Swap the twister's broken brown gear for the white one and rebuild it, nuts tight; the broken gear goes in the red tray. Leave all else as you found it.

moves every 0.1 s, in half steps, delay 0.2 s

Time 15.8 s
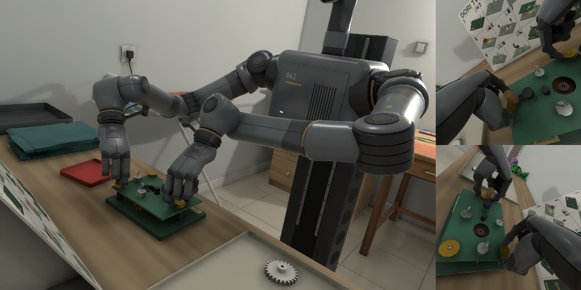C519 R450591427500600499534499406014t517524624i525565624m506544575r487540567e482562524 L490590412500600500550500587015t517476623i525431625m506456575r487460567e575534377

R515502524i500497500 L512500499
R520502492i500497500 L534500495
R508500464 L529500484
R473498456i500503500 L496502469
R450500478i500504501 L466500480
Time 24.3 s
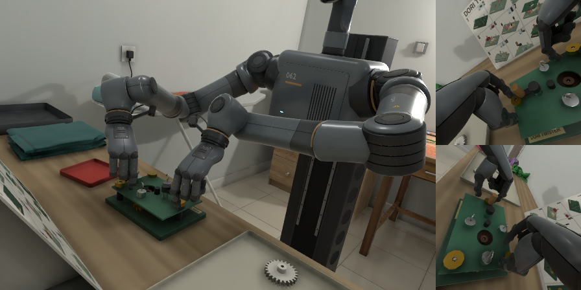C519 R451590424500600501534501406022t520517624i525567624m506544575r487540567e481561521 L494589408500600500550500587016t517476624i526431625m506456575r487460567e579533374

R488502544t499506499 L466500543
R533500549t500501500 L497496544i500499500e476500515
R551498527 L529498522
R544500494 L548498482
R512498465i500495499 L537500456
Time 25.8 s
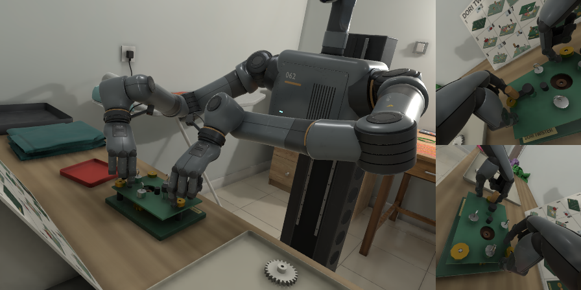C519 R453591427500600500535500406015t517524624i525568625m506544575r487540567e482562524 L494590411500600500550500587017t517476624i526428626m506456575r487460567e578534375

R456500511t498504499 L454500519i500501500
R488500535 L463500544e454498528
R530500541 L496496546
R550500524 L530498520
R545500492 L549500481
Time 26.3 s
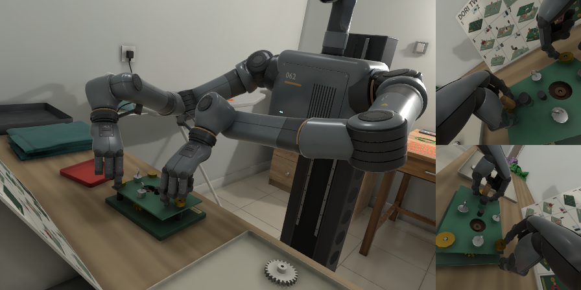C519 R447590428500600500535499406018t517524623i526573626m506544575r487540567e480560522 L487590414500600500550500587016t516477624i525432625m506456575r487460567e572534378

R513498466i499495499 L537500456
R472500458i500499499 L505502455i499507498
R451500477 L473500479
R458500512i500501500 L453502520
R488500536 L465500545i500499500e455504528
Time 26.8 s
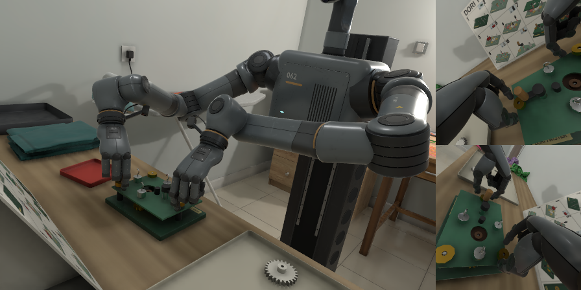C519 R449590424500600500535500406019t517520624i525568624m506544575r487540567e481561522 L493590408500600500550500587015t517476624i525432625m506456575r487460567e579534374

R530500541 L497496544e476498515
R551498523 L531498519
R545500492i499492499 L549498481
R513498466 L536500458
R471500460i500499500 L505502457i499507500
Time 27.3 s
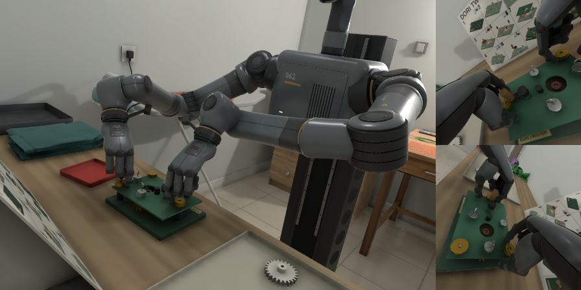C519 R452590430500600500535500406016t516524623i526570625m506544575r487540567e482562527 L491589415500600500550500586018t517476624i526427625m506456575r487460567e573534378

R450500478 L472500481
R456500511 L451502519i500501500
R488502535 L464500542e455504528
R530500541 L501498541e479500514
R551498523i500499500 L533498520
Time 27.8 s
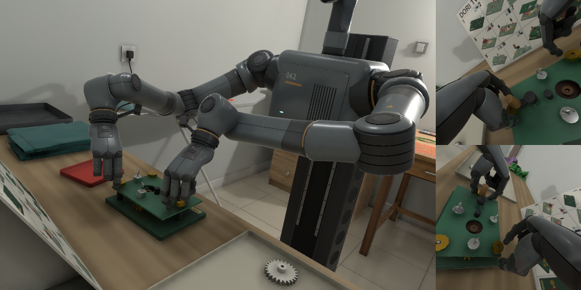C519 R446591428500600500535500406016t516524623i526570625m506544575r487540567e480560523 L487590413501600500550500587017t516478624i525432625m506456575r487460567e572534378

R542500493i499493499 L549498481
R511500467 L536500458i500501500
R471500460i500499500 L504504459i499507499
R451500477 L470502480
R459500510 L451500519i500501500e458498523
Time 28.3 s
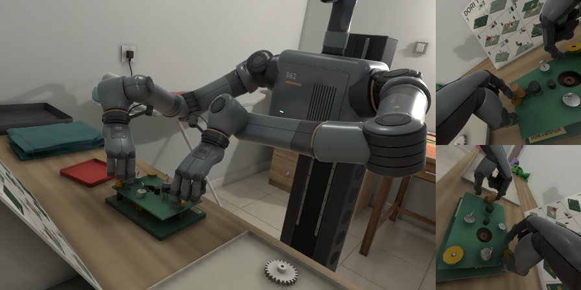C519 R451590425500600500535500406018t516521624i525568625m506544575r487540567e481561522 L494590408500600500550500587016t517476624i526431625m506456575r487460567e579534374

R485500528 L465498545e454498528
R519502519 L500498543
R533502502 L531500519
R523502499 L548500478
L537500456
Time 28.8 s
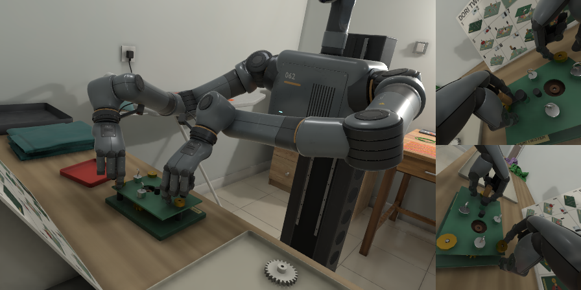C519 R448591428500600500535500406017t516524623i526571625m506544575r487540567e481560523 L489590416500600500550500587016t517477624i525432625m506456575r487460567e572534379

L505502460
L479500480
L476502515
L486502531e474500515
L494502520
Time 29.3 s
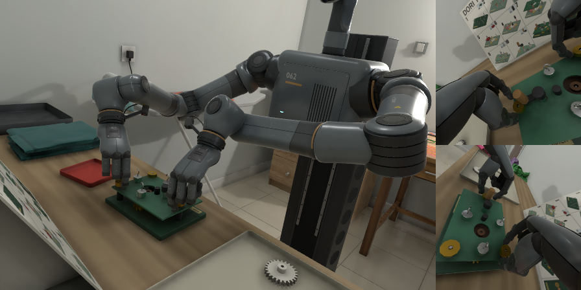C519 R450591427500600500535500406015t516524623i525568625m506544575r487540567e481561524 L491590408500600500550500587016t517476624i525432625m506456575r487460567e578534375

L500500504
hold
hold
R501500498t500504500i499495500 Lt500494500i499506500
L499500497
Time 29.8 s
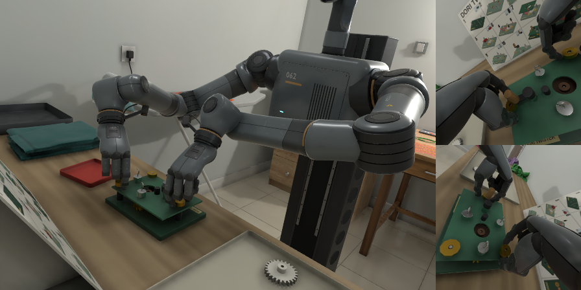C519 R450591428500600500535500406015t516524623i525568625m506544575r487540567e481561524 L490590412500600500550500587016t517476624i525432625m506456575r487460567e575534377

R501500498t500504500i499494500 Lt500495500i499506500
R501500498t500503500i500499499 Lt501498499i500503499
Rt501501500i500497499 Lt501493498i500507498m500500499r500499499
Rt501505499i499493498m500500498r500500498 Lt501489497i499510496m500500497r500500497
Rt501509498i499489497m500500497r500500497 Lt501488497i499511496
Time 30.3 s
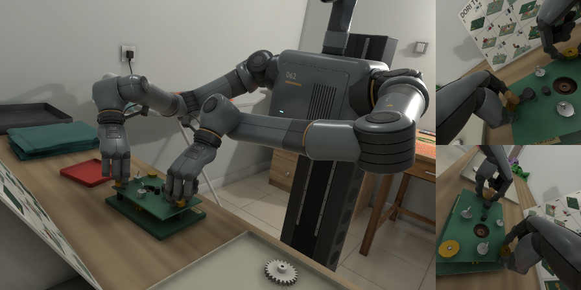C519 R450591427500600500535500406010t516527624i525565625m506544575r487540567e481561524 L490590411500600500550500587011t517473624i525436625m506456575r487460567e575534377

Rt501510498i499489497 Lm500500497r500500497
Ri499489497m500500497r500500497 Lm500500497r500500497
Rm500500497r500500497 Li499510497m500500497r500500497
R500496500m500500497r500500497 L500496500m500500497r500500497
R500494500m500500497r500500497 L500494500
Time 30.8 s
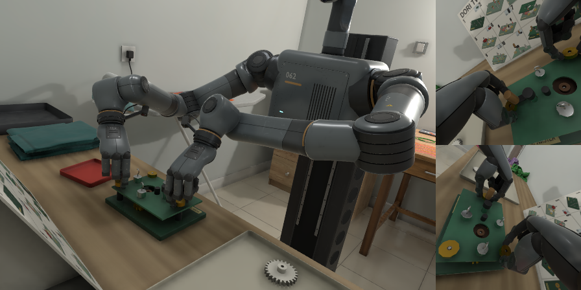C519 R450591427500600500535500406009t516528623i525563625m506544571r487540563e481561523 L490590412500600500550500587009t516472623i525437625m506456570r487460562e575534377

Lm500500497r500499497
Rm500500497r500501497
Lm500500497r500499498
Rt502510497m500500497
R500498500m500500497r500501499 L503498499
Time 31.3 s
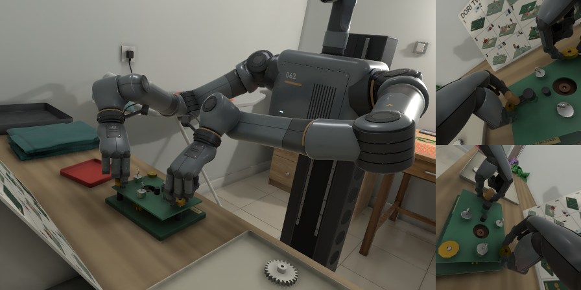C519 R450590427500600500535500406009t516528624i525563625m506544566r487541558e481561523 L490590412500600500550500587009t516472623i525437625m506456566r487459558e575534377

R500488500 L503488499m500499499r500499499
R500480500 L500480500
R502478501 L500482500
R495482502 L503488499
R461490502 L511494492t503491498i499509497r500499500
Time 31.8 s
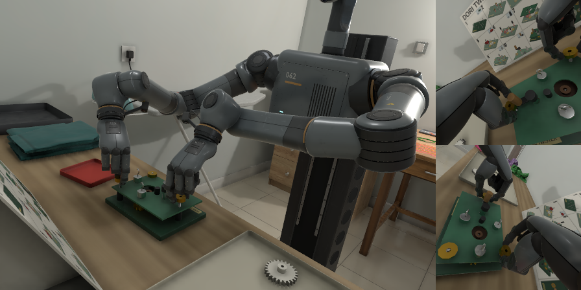C519 R450588427500600500535500406009t516528623i525563625m506544563r487542557e481560523 L490587411500600500550500587009t515472623i525437625m506455564r487458557e575533376

R424502503 L523496483t503494499i500506499
R409516501 L546486477t503495499i500505499m500500501r500500501
R413530502499502502500 L567480477t502495499m500500502r500501502e560484468
R440552502 L572512479i499507498m500501503r500501502e561494474
R470568502 L564550482t501493499i499508498e557514483
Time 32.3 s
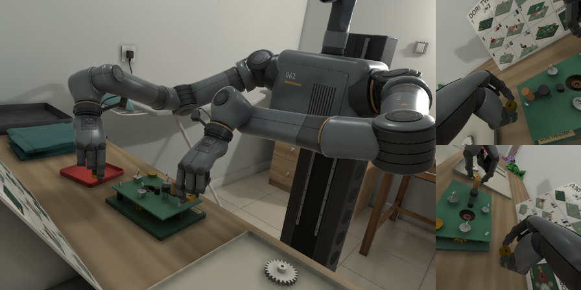C519 R431590428501600500534500406009t516528623i525563625m506544563r487542557e477554515 L500584407500600500550500587010t517472623i525436625m506455565r486458558e584531371

R486564501 L548570487m500501500e543524491
R496550500 L532572490t501492498m500499499r500500499e529526497
R499528502 L517560493m500499498e515524501
L508546498e504520505
L502524501
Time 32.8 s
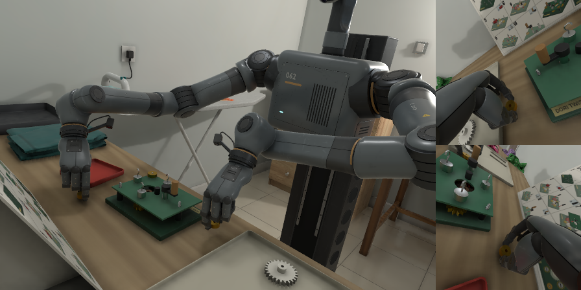C519 R427604428500600500534500406009t516528623i525563625m506544563r487542557e478555511 L511599403500600500550500587010t517472624i525436625m506456566r487458558e594535369

hold
hold
Lt502491498i499509497m500500499r500499499
Rt502507499i499492498m500501500r500501499 Lt501492499i499507498
Rt501503499i500497499m500501500r500501500 Lt501497500i500502500m500499500r500501500
R500498500t500499500i500501500m500499500r500499500 L499500502t500501500i500499500m500500501r500501501
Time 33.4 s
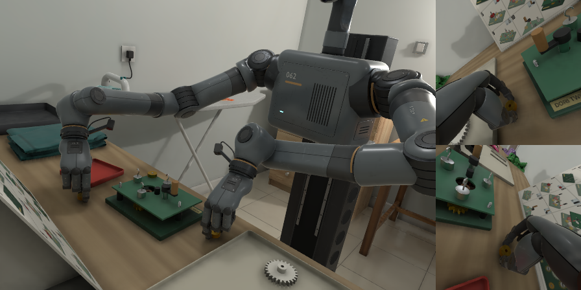C519 R427604428500600500534500406009t516528623i525563625m506544563r487542557e479555511 L511603403500600500550500587010t516472623i525437625m506455564r487458557e595537369

R500496500t500499500m500499500r500499501 L499498502i500498500
R498494499t500498500i500502500 L500496500t500502500i500498500
R500482500t500498500i500502500 L500482500t500502500i500497500
R504466505500498500500t500497500i500503500 L500468500t500504500i500494500m500500501r500500501
R517452523499488502500t500498500i500504500m500500503r500499502 L500458500t501502500i501496500m500501505r500501505
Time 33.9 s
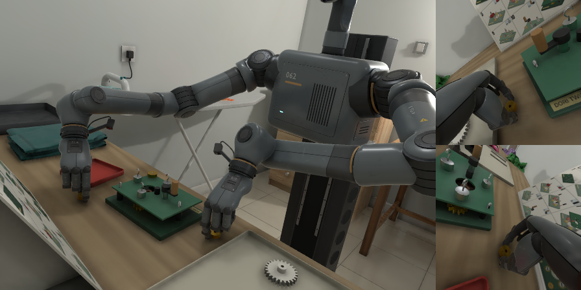C519 R427603428500600500534500406012t516526623i525565625m506544563r487542557e478555512 L511602403500600500550500587013t516475624i525435625m506455565r487458558e595537369

R531442544499478502500t501500500m500500506r500499505 L502456501m500500506r500501505
R542434558497472501500t501500500m500499507r500499505 L501472503m500500506r500501506
R546430563496470503500m500500507r500499506 L499490502m500500505r500501504
R551438557498466504500m500500505 L500498500
R559452547499464502500i500499500m500501504r500500503 Lm500500502r500500502
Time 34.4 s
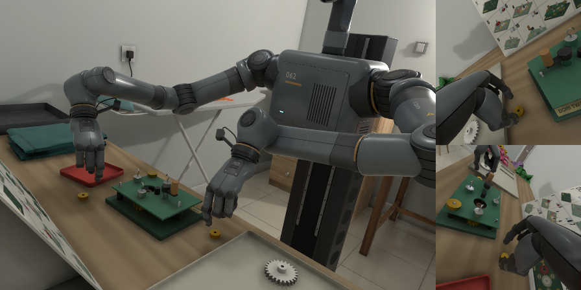C519 R433589436498600498547499412015t516524623i526569625m506543569r487541562e477555521 L512593403500600500550500587018t517477624i526430625m506456571r487459563e596534368

R569476532497464501500 Lm500500501
R578502519496464500500r500500501e510512532
R585524506496464500500 Le498494499
R585534498497466501500
R571532495497472501500
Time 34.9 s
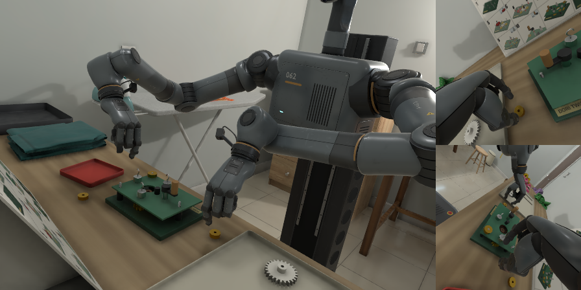C519 R450579447496600494573499432015t517524623i525568625m506544575r487540566e479556534 L512593403500600500550500587017t517477624i526430625m506456574r487460567e595534368

R553524494497480501500
R529514497498488499500
hold
hold
hold
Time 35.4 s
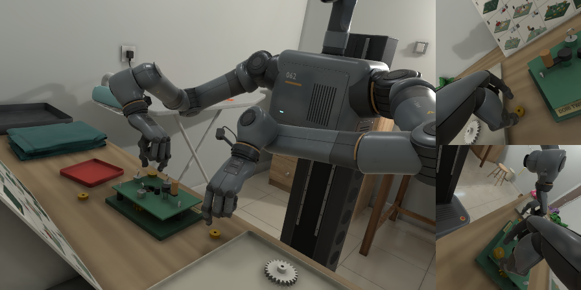C519 R467586446496599490587498450015t517524623i525568625m506544575r487540566e482560536 L512593403500600500550500587017t517477624i526430625m506456574r487460567e595533368

hold
R500500496
R500502491
R498504490
R498506490
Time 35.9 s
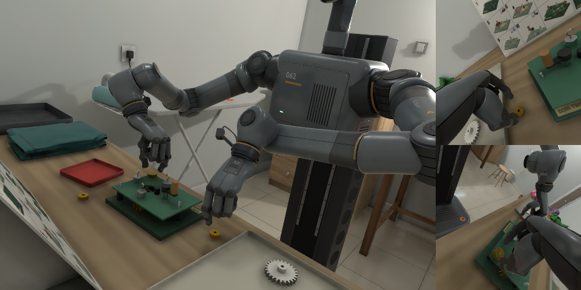C519 R467587445497599490587498450015t517524623i525568625m506544575r487540566e482560535 L512593403500600500550500587017t517477624i526430625m506456574r487460567e595533368

R498504490
R498504490
R501504489
R500504491
R499506493
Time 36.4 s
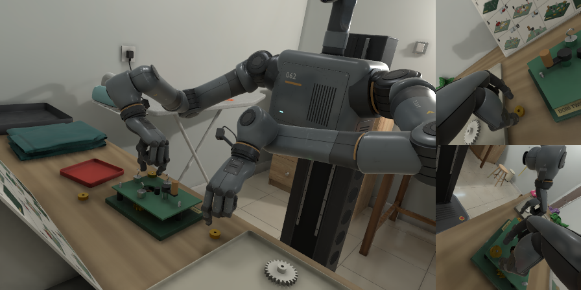C519 R466588442497599490587498450015t517524623i525568625m506544575r487540566e482561532 L511593403500600500550500587017t517477624i526430625m506456574r487460567e595533368

R498508495
R499508497
R500510500
R502512501
R502510501
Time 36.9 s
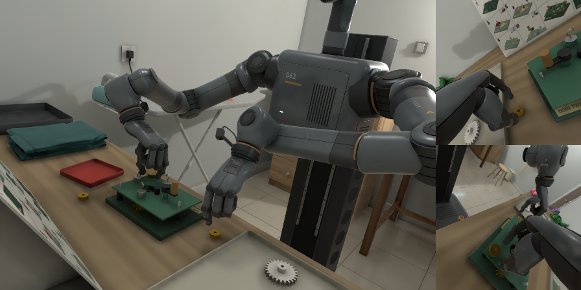C519 R466591441497599490587498450015t517524623i525568625m506544575r487540566e482561531 L511593403500600500550500587017t517477624i526430625m506456574r487460567e595533368

R500510500
R500500500
Ri500501500
hold
hold
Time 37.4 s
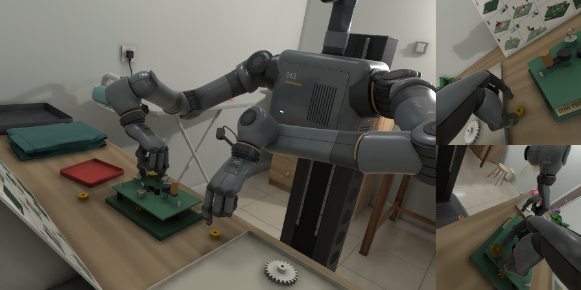C519 R466592441497599490587498450015t517524623i525568625m506544575r487540566e482562531 L512593403500600500550500587017t517477624i526430625m506456574r487460567e595533368

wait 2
R487496511500502500500
R479494523
R492496541
R511500551
R531500530i499495499
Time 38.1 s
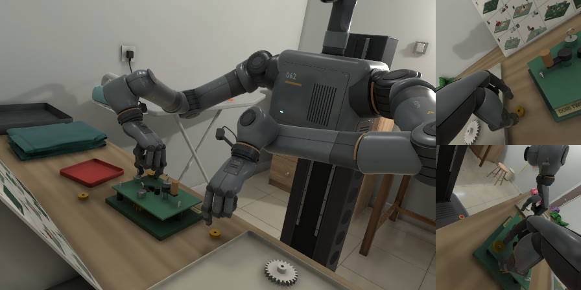C519 R464591444497599490586498450017t517524623i526570625m506544575r487540566e482561535 L511593403500600500550500587017t517477624i526430625m506456574r487460567e595533368

R541500495
R519500460
R485500442i500501500
R460500465t498503500i500501500
R455502503t498506500
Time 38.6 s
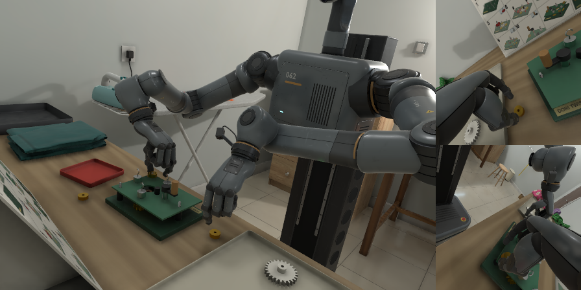C519 R470591446497599490586498449018t519521624i525568625m506544575r487540566e484562537 L512593404500600500550500587017t517477624i526430625m506456574r487460567e595533368

R483500541t500502500
R517498557
R539500537i499495500
R543500496i499493499
R518502457i500498500
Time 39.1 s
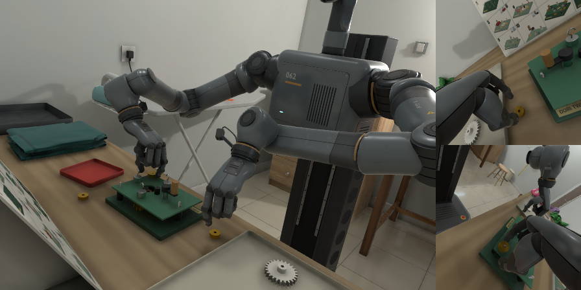C519 R465591448497599490586498450018t517525624i526574625m506544575r487540566e483561538 L512593403500600500550500587017t517477624i526430625m506456574r487460567e595533368

R483500441
R456500463
R448500500t498505499
R480498546
R522500573
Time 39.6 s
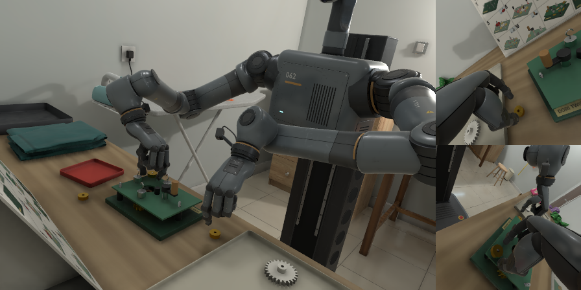C519 R463591441497600491586498450016t517523624i525568625m506544575r487540566e481560531 L511593403500600500550500587017t517477624i526430625m506456574r487460567e595533368

R551504550
R555500500t500499500i499491498 L500498504
R523500449i500498499
R480500422
R451500451t498503500i500501501
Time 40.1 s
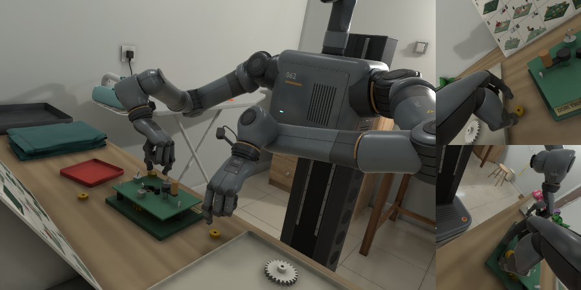C519 R470591450496599490586498450015t516524623i525568625m506544575r487540566e485562541 L512593404500600500550500587017t517477624i526430625m506456574r487460567e595533368

R446502503t498507500 L502500496
R478498554
R520498578t500501500 L500498504
R552502551
R556500498i499491498 L500498504
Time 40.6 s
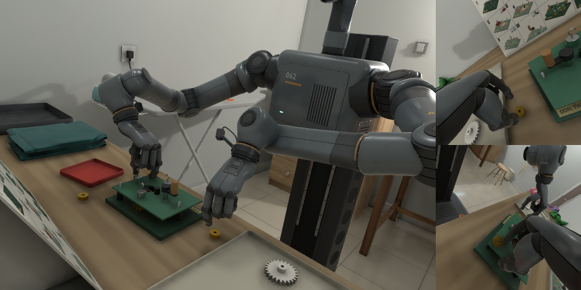C519 R463591446497599490586497450019t516524624i526577626m506544575r487540566e483561538 L512593403500600500550500587017t517477624i526430625m506456574r487460567e596533368

R521502448i500498499
R479500423
R451498451i500501500
R447500502t497507499 L502502496
R479498552t500502499
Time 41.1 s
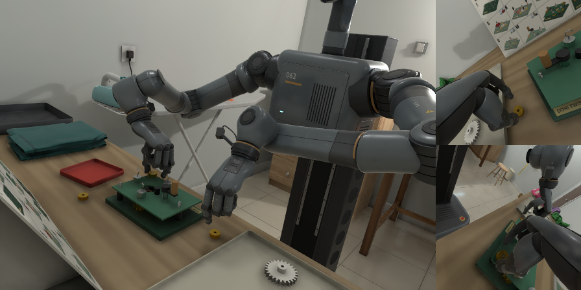C519 R468591443496599490586498449021t519518624i525568625m506544575r487540566e483562534 L511593404500600500550500587017t517477624i526430625m506456574r487460567e595533368

R520498578 L500498504
R550502551t501499500
R555500500i499492499 L498498504
R524502447i500498500
R480500422 L500502496
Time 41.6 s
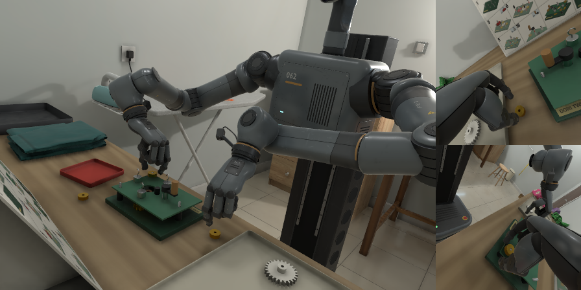C519 R467590451496599490586498449016t517524623i526570625m506544575r487540566e484561541 L512593403500600500550500587017t517477624i526430625m506456574r487460567e595533368

R451498451t496503500i500501500
R446502503t497508499 L502502496
R478500554t499503500
R520498578t500501500
R551500550i499494499 L500496504
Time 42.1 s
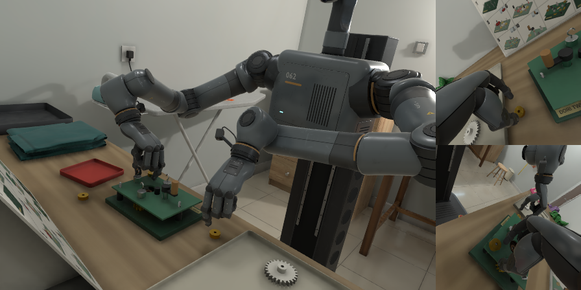C519 R462591441497600491586498450016t517523624i525569625m506544575r487540566e481560531 L511593403500600500550500587017t517477624i526430625m506456574r487460567e595533368

R556500498i499491499
R524502447i500498500
R480500422 L500504496
R451498451
R445500501t497508499
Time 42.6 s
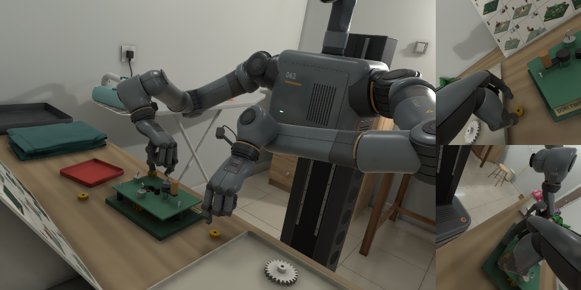C519 R470591447496600491586498449018t520521624i525568625m506544575r487540566e484562538 L511593404500600500550500587017t517477624i526430625m506456574r487460567e595533368

R478498554t500502500 L502498501
R520498578
R552502551
R556500498i499491499 L500498504
R521502448i500498500
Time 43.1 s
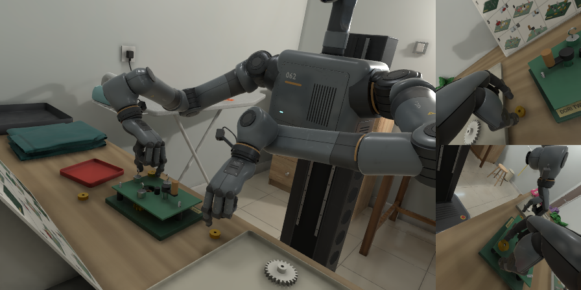C519 R464590449497599490586498450019t517524624i526576626m506544575r487540566e483560539 L512593403500600500550500587017t517477624i526430625m506456574r487460567e596533368

R478500423
R451498451i500501500
R447500502t497507499 L500502496
R478500554t499502499
R520498578
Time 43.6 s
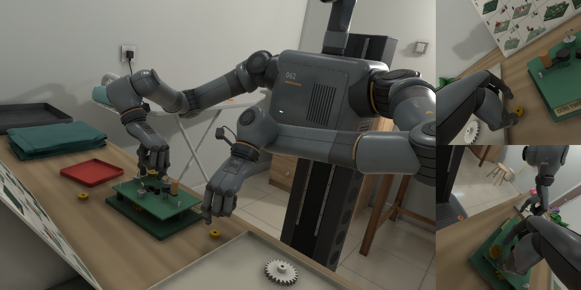C519 R465590440497600491586498449017t517522624i525568625m506544575r487540566e481560531 L511593403500600500550500587017t517477624i526430625m506456574r487460567e595533368

R552502551
R556500498i499491498 L500498504
R522500446i500498499 L497500501
R480500422 L500502496
R451500451t497503500i500501501
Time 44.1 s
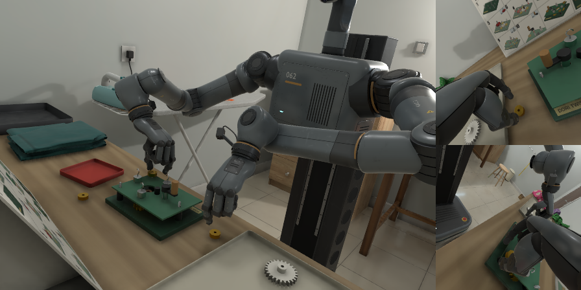C519 R470590450496599490586498450015t516524623i525569625m506544575r487540566e484562541 L512593404500600500550500587017t517477624i526430625m506456574r487460567e595533368

R446502499t498507500
R487500529t500502500
R530500537
R531500523
hold
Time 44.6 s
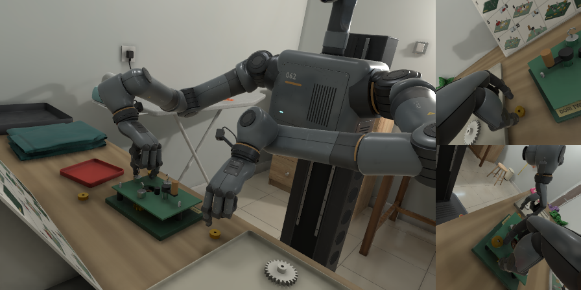C519 R463591443497599490586498450016t516524624i525569625m506544575r487540566e481560533 L512593403500600500550500587017t517477624i526430625m506456574r487460567e595533368

hold
hold
R507498474
R506498454
R477498474
